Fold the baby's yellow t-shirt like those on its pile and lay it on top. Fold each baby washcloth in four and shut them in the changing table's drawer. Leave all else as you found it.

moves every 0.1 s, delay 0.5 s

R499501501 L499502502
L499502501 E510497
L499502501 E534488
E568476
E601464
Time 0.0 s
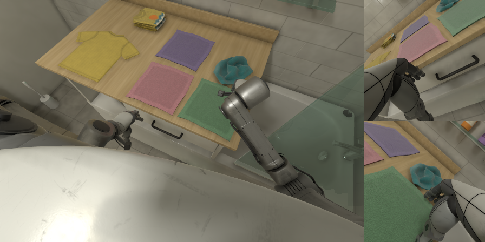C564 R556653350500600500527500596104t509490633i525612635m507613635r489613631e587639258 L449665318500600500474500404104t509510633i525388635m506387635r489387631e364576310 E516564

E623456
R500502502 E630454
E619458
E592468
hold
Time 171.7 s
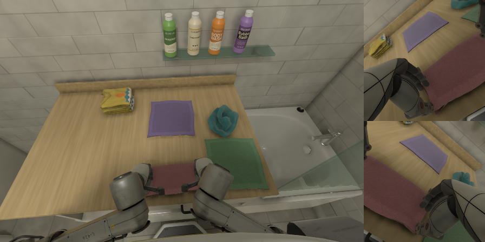C553 R519671303502599483491517598035t514525634i525576635m507577636r489577631e590646235 L468671298502599483509483402036t514475634i525423635m506423635r489422631e396638233 E495552

R498494533503500500500 L498494534503500501500e502492539
R497494537504500501500 L497494537503500501500e503491540
R497495540504500501500 L497494540504500500500e504491539
R498495541504500500500 L497494543505500500500e505490539
R498495544505500500500 L497496545505500501500e506489540
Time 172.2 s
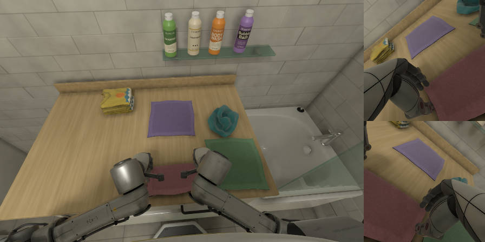C553 R519668314501599486492514599035t514525634i525576635m507577636r489577631e588646243 L467668309502599486509486401036t514475634i525423635m506423635r489422631e397638239 E495552

R497497547505500500500 L497498548504500501500e508487541
R497499549504500501500 L497500550504500500500e510486541
R497501551503500501500 L497500552503500500500e512485542
R497502553503500500500 L496502553503500500500e514485543
R497502554 L496502555e516483543
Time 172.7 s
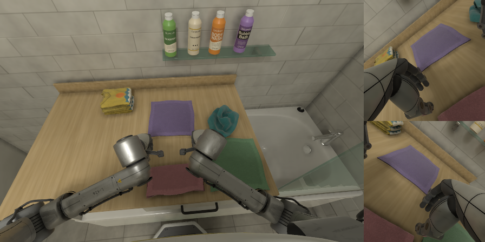C553 R517665335501600491492509599035t514525634i525576635m507577636r489577631e585645257 L466665330501600491509491401036t514475634i525423635m506423635r489422631e398634252 E495552

R498503554503500500500 L496503554503500500500e519482543
R497503553 L496503554
R497504551503500501500 L496505552
R497505549 L496505551503500500500
R498506546503500500500e477472543 L496505547
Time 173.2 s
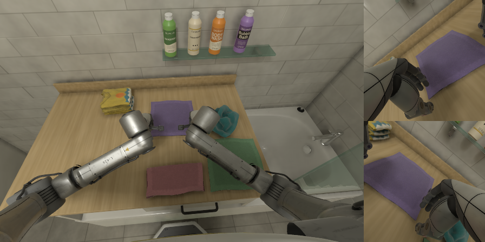C553 R516665361500600496491504600035t514525634i525576635m507577636r489577631e581639274 L463665357500600496509496400036t514475634i525423635m506423635r489422631e401629268 E495552

R498506544 L497506544
R498506540 L498506540502500501500
R498507535502500501500 L498507535503500501500
R498506531 L498507530
R497506526502499500500 L501507526502501500500
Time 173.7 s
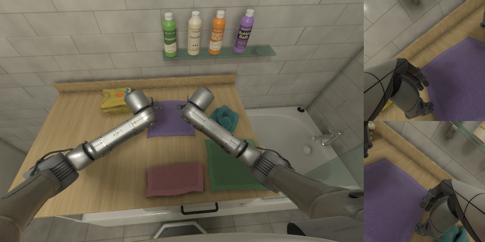C553 R514667388500600498491502600035t514525634i525576635m507577636r489577631e574631290 L461667385501600498509498400036t514475634i525423635m506423635r489422631e408622283 E495552

R494505521503499500500 L506506521502502499500
R488502517503498502500 L514504517503504498500
R483499513503497503500 L520501512
R479494508504496504500 L525498507503505497500
R477488503 L527492501
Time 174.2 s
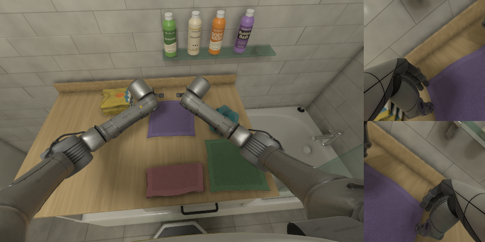C554 R513670408500600500492500600035t514525634i525576635m507577636r489577631e566622303 L459670405500600500510500400036t514475634i525423635m506423635r489422631e418615295 E495552

L529487497
R474478496504494504500 L532483495
hold
R471476496 L535481496
hold
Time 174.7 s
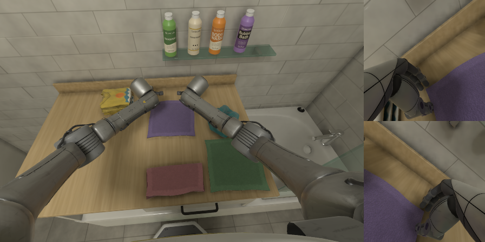C554 R514677417501600500493500600035t514525634i525576635m507577636r489577631e559616308 L457677414499600500511500401036t514475634i525423635m506423635r489422631e427611301 E495552

R472478495 L534482496
R474480494 L534483494
R476481493 L535484494
R476482493 L534485494
R476482493 L534485494
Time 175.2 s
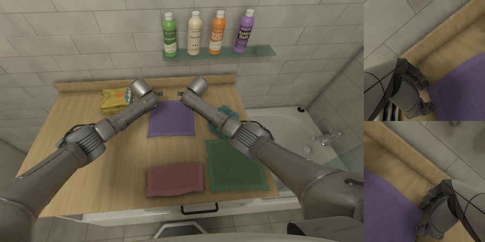C554 R515678418501600500493501600035t514525634i525576635m507577636r489577631e558616309 L456678414498600500511500401036t514475634i525423635m506423635r489422631e428611301 E495552

R476482493 L534484494503507495500
L534483495
hold
hold
L533482496
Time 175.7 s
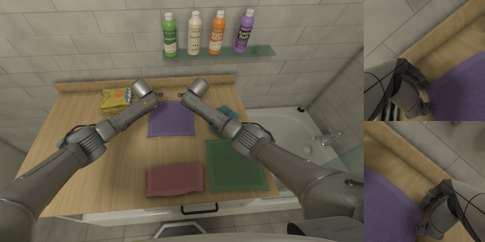C554 R515679416501600500493500600035t514525634i525576635m507577636r489577631e559617308 L456679414498600500511500401036t514475634i525423635m506423635r489422631e428611301 E495552

hold
R476480497
L533482495
L534483495
hold
hold
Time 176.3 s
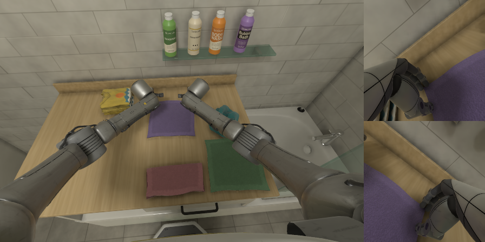C554 R515679416501600500492500600035t514525634i525576635m507577636r489577631e560618307 L457679414499600500511500401036t514475634i525423635m506423635r489422631e428611300 E495552

R475480496 L533482496
R475481496
L534482496504507495500
L534482495
R475480497 L534483495
R475480497504495505500 Le529482518
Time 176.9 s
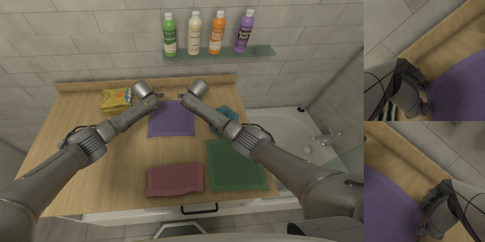C554 R515679416501600500492500600035t514525634i525576635m507577636r489577631e559618307 L457679413499600500511500401036t514475634i525423635m506423635r489422631e429612300 E495552

hold
L532482496503507496500
R475480497504495504500 L533484494
hold
R475480496 L534484494
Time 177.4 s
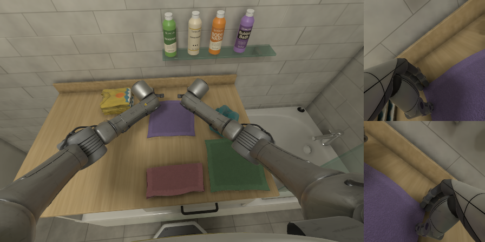C554 R514680416501600500493500600035t514525634i525576635m507577636r489577631e559618307 L458680414499600501510501401036t514475634i525423635m506423635r489422631e429612300 E495552

hold
R475480496
R475480497 L533484495
R475480497
L534484494
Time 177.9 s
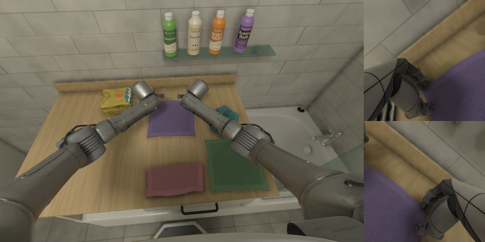C554 R514680416501600501492500600035t514525634i525576635m507577636r489577631e559618307 L458680414499600501510501401036t514475634i525423635m506423635r489422631e428611301 E495552

R474480496i500501500
hold
L534484495
R474480497m500500499 L534484495502507495500
hold
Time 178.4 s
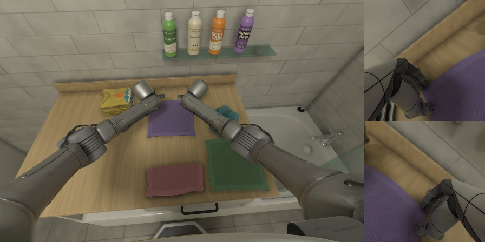C554 R514680416501600501492500600035t514525634i525576635m507577636r489577631e559618307 L458680414499600501510501401036t514475634i525423635m506423635r489422631e428611301 E495552

L534483494
R473480496
hold
Rt500499501m500500501 L534484495
hold
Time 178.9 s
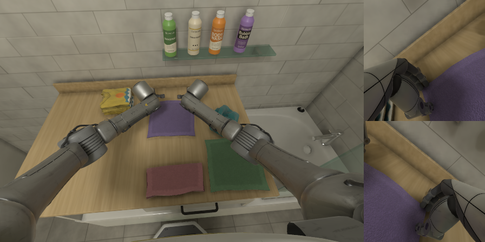C554 R514681416501600501492500600035t514525634i525576635m507577635r489577631e558618307 L458680414499600501510501401036t514475634i525423635m506423635r489422631e429611301 E495552

hold
R474481496t500501500i501499500m500498500r500498500 L534484493t500499500i500501500m500501500r500502500
R475482495t500505499i500498500r500495500 L534485493t500498500r500504500
R475483494t501511498i500495499m500497499r500494500 L533485492t500492499i499504500m500502500r500506500
R476483494t501515497i499493499m500496499 Lt501487497i499507498m500503499
Rt501514497i499493499 L533486493t501487497i499508498m500504499r500503500
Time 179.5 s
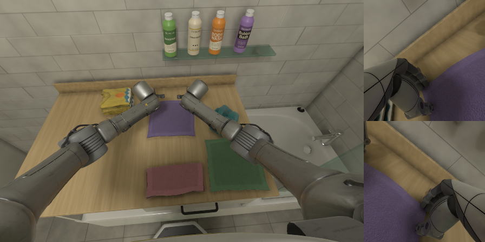C553 R514681416501600501492499600035t514525634i525576635m507577635r489577631e558618307 L459681414500600501510501401035t514475634i525424635m506424635r489422631e429611301 E495552

R476483495t500509497i499494499m500497499r500498500 L532486493t500490498i500506499m500504499r500503500
R477483494t500506498i500496499m500497499r500497500 L530486493t499495499
R478483494t499504499i500496499m500497500r500497500 L529485492t499496499i500503500m500503500r500503500
R479483494t499502500 L529485492t499497499i500503499m500503500r500503500
R479483494t499502500r500498500 L530486493t499497500i499503500
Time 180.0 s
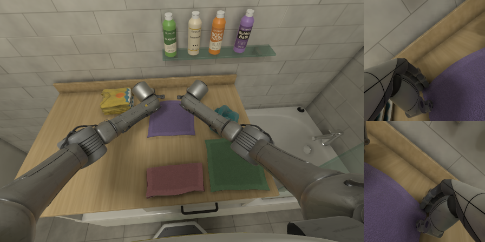C553 R514681416501600501492499600019t516536633i524571634m507573634r489571631e559618307 L459681414500600501510501400022t516466632i524429634m506426634r489428631e429612301 E495552

R479484494t499502500i500498500m500498500r500498500 L529486494t499498500i500503500m500502500r500502500
R479484495t499502500 L529486493502505497500t499498500m500502500
R480484495t499502500i500497500m500498500r500498500 Lt499497499i500503499m500502500r500502500
R480485494t499503499i500496499m500498500r500498500 L529487493t499497499m500502500r500502500
Rt499503499m500498500 L528487493t499497499m500502500r500502500
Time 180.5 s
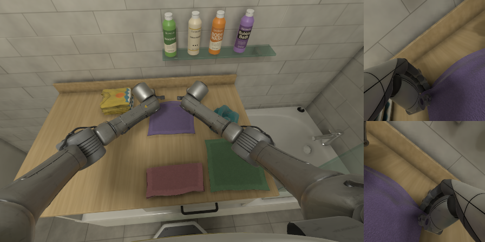C553 R514681415500600501492499600007t518544631i524566633m506569634r489568631e559619306 L459681412500600501509501400010t517458631i524434633m506431634r489432631e428612300 E495552

R481486495502497503500t499503499i500496499m500498500r500498500 L527487493t499497499i500502500
Rt499503499 Lt499497499i500503500
Rt499503499m500498500 Lt499497500r500501500
Rt499504499 Lt499496499m500502500
Rt499504499 Lt499496499i499503499r500502500
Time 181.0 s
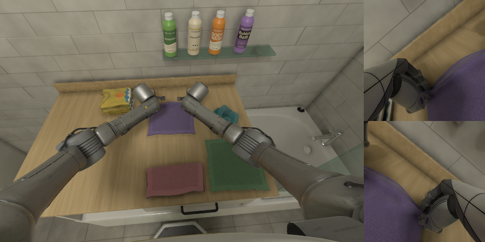C553 R513681414500600501491499600004t518545631i524565634m506566634r489565631e560620305 L459681412499600501510501400005t518456631i524436633m506434634r489435631e427613299 E495552

Rt499504499i499496499r500499500 Lt499496499i499504499m500503500
Rt499504498i499495499m500498499 Lt499496499
Rt499504498 L526488495t499495499r500501500
Rt499505499 Lt500495499i500505499r500501500
Rt500505499m500498500 Lt500494498m500503499
Rt500505499 Lt500494498r500501500
R483484496504496503500t500505498m500497500r500499500 L525486494503505497500t500494498i499506498r500502500
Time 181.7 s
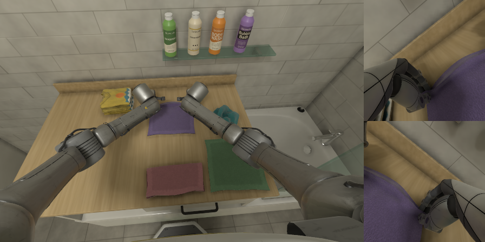C553 R513681413500600501492499600003t518545631i524564634m507565634r489562631e560620305 L459681411500600501509501400003t518456632i524437634m506436634r489439631e427613299 E495552

R485481495505496503500t500505498 L522482494505504497500t500494498
R487477493506497503500t500506498i500494498 L519479492506504498500t500494498
R490475491507498502500t500506498r500499500 L515476490506503498500t500494498
R492475488508498502500t500506498e497494506 L513476487507503499500t500494498m500502500
R494478485508499502500t500506498 L509478484507502499500t500494498
R496479482507499501500t500506498m500497499 L508480481507502500500t500494498
R496481477507499501500t500506498 L506481477508501500500t500493498m500503499
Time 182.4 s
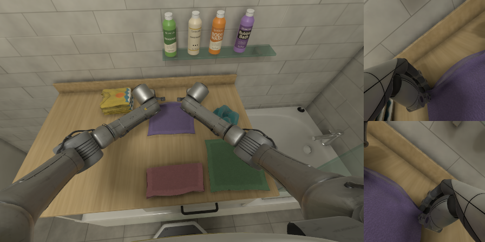C554 R514680412500600503492497600003t518545632i524564634m507564635r489561631e561621304 L459679410499600504510504401002t518456632i524437635m506437634r489441631e425614298 E495552

R496483474508499501500t500506498 L506483473508501500500t500493498
R500489470508500501500t500506498 L503488470508500500500t500493498i499507498
R501494468508500501500t500506498 L501493468508500501500t500493498r500501500e495509487
R500498466508500500500t500506498 L500497466508500501500t500493498e495510485
R500502466508500500500t500506498 L500502466508500501500t500493498i499508498m500503499e497511483
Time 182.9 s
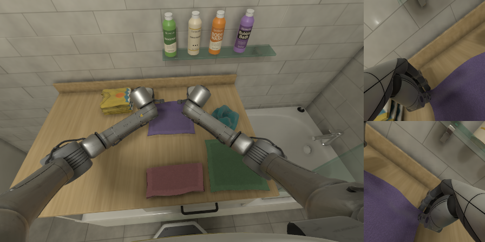C554 R513670407499599515492485598002t518545632i525564634m507564635r489560631e569626298 L459671405498599515509515402002t518455632i524437635m506438635r489441631e417618291 E495552

R500506467508500500500t500506498 L500506467508500501500t500493498
R501510469508499501500t500506498 L501510468508501501500t500493497i499509497m500504498r500501500
R500513472508499501500t500506498e499507485 L501513471508501501500t500492497
R501516476508500500500t500506498 L501516475507500501500t500492497r500501500
R500518480507500500500t500506498 L501518480507500501500t500492497
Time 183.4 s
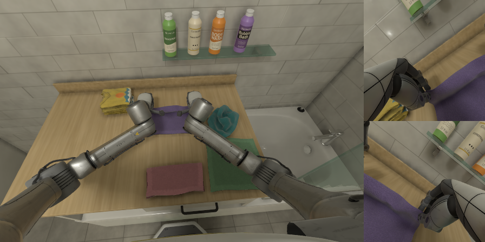C553 R513664393497595530492470595002t518546632i525564634m507564635r489560631e575635285 L460664390498595530509530405001t518455632i524437635m507438635r489442631e409626278 E495552

R500519484507500500500t500506498 L501519484507500501500t500492497
R500519488506500501500t500506498 L500519487507500500500t500492497
R500517491506500501500t500506498 L500517491506500500500t500492497e510503502
R501516494505500501500t500506498 L500516494505500501500t500492497e510501507
R500513496504499500500t500506498 L501512497504500501500t500492497
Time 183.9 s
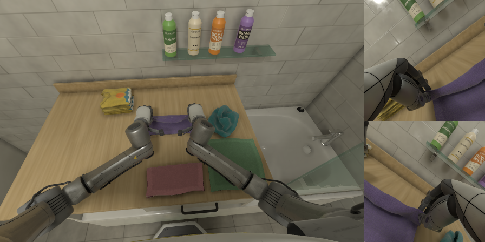C553 R513669380496590543493457590002t518546632i525564634m507564635r489560631e579642269 L461669378496590543508543410001t518455632i525437635m507438635r489443631e406634263 E495552

Rt500506498 L501508497t500492497
R500502498t500506498 Lt500492497
Rt500506498 Lt500492497
Rt500506498 Lt500492497
Rt500506498 Lt500492497
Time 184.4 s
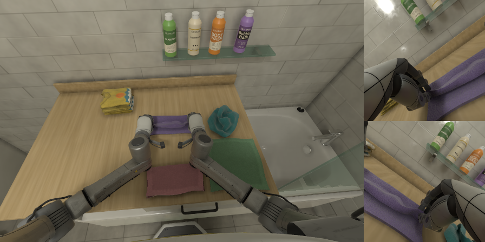C553 R513677377495585552493448585002t518546632i525564634m507564635r489560631e577646259 L460677374495585552508552415001t518455632i525437636m507438635r489443631e408639254 E495552

R500500500498500500500t499503499i499495499 L500499500498500500500t500493498i499508497m499503499
R500499501495500500500t499501500i499496499m499498499 L500499501495500499500t499499500i500504499m500501500r500497500
R500498501492500499500t499500500 L501498501492500499500t498508502i500499500m500497501r500492500
R500498501490500499500t499496501i499499500m500500499r500503500 L501498501490500499500t498510502i500496500m500495500r500491500
R500498501489500499500t498490502i500503500m500503500r500507500 L501498502489501500500t498509501i500497500m500496500
R500498502488500499500t498488502i500506501m500506501r500509500 L500498502488501500500t499508500i500494500m500495500r500494500
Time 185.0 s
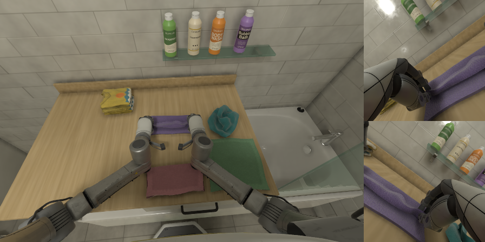C553 R513678376495585552493447585002t518546632i525564635m507564635r489560631e577646258 L460678373495585553508553415001t518455632i525437636m507438635r489443631e409639253 E495552

R500499502488500498500t498492502i500504501m500504501r500505500 L500498502488500499500t500502500i500498500m500499500r500498500
R499498502488500499500t499493500i500505500m500505500r500505500 L500498501488500499500t499504500i500496500m500496500r500496500
R499499501488500499500t500497500i500502500m500502500r500502500 L501498501488500499500t500502500m500498500
R499498501488500499500t499495500i500505500m500505500r500505500 L501499501488500499500t499505500i500495500m500494500r500494500
R499498502488500498500t500499500i500501500m500501500r500502500 L501499502488500499500t500502500i500498500m500498500r500498500
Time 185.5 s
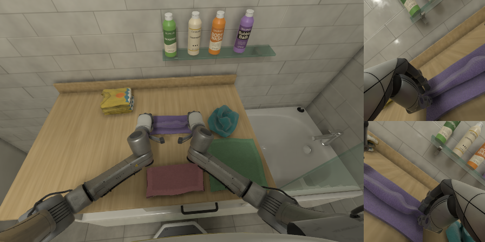C553 R513678377496592538492461592010t517539633i525565635m506566635r489565631e577644263 L460678374497592539508539408015t516465634i525434635m507434635r489434631e408637258 E495552

R499499502488500498500t499496500i500504500m500504500r500504500 L501499502488500500500t499504500i500496500m500495500r500495500e508483536
R499500502488500499500t500498500i500502500m500502500r500502500e489484536 L501499502488500500500t500502500i500498500m500498500r500498500
R499500501489500499500t499495500i500505500m500505500r500505500 L501499502488500500500t499505500i500495500m500495500r500495500
R500500501489500499500t500498500i500502500m500501500r500502500 L501499501489500499500t500502500i500498500m500498500r500498500
R499499501490500499500t499495500i500504500m500504500r500504500 L502500501490500499500t499505500i500495500m500496500r500496500
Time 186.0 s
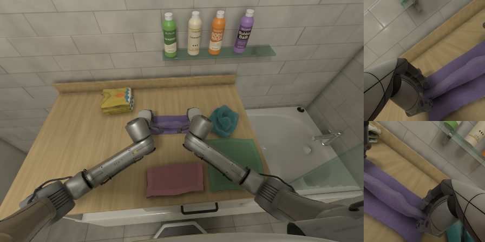C553 R513677378498598518492482598026t515530634i525572635m506572635r489572631e576641272 L460677375499598518509518402026t515471634i525428635m507428635r489427631e407633266 E495552

R499499500492499499500t499493500i500506500m500506500r500506500 L501500500492500499500t499506500i500494500m500494500r500494500
Rt499494500
hold
hold
Lt500501500
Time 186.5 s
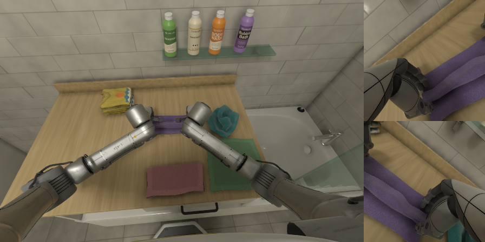C553 R513677378500600498492502600035t514525634i525576635m506576635r489577631e574637282 L461677376501600498509498400035t514475634i525424635m507423635r489423631e407627275 E495552

hold
hold
R500502499499500500500 L501502498499501500500
R499503498497500500500 L502503498497501500500
R499503497496500500500 L502503497496500500500
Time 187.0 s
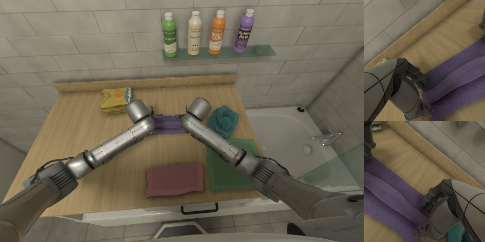C553 R513676378500600493491507599047t513519634i525582635m506582635r489583631e573635285 L461676376501600493509493401047t513481634i525418635m507417635r489417631e408625278 E495552

R499502496496500499500 L502502497495500500500
R499501495496500499500 L501502496496500500500
R499501494496500499500 L501501495496500500500t500499500m500501500r500501500
R500501492496500500500 L502501492497500500500
R500500490t500501500i500499500m500499500r500499500 L502500490497500500500i500501500
R501500487498499500500 L502500486m500501500
